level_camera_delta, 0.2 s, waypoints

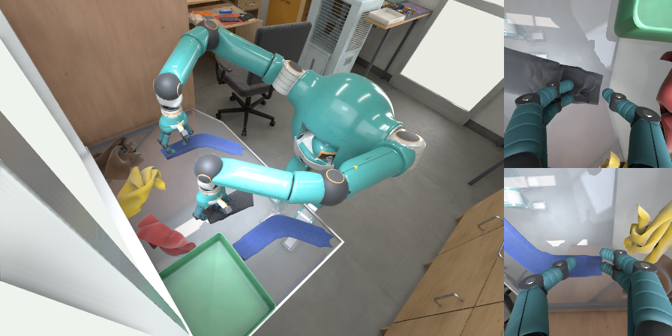R -184 640 584, 0 100 1, -76 0 -64, 34, tips 0 -26 145, 12 25 147, -12 25 146. L -43 703 369, 3 100 3, -74 4 -67, 42, tips 0 30 146, 12 -29 146, -12 -29 146. Base. Camera 1574, 9 78 62, 99 -12 0

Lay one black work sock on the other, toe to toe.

R500500500500500500501t500500500i500500500m500500500 L502495501t500500500i500500500m500500500 B500500500
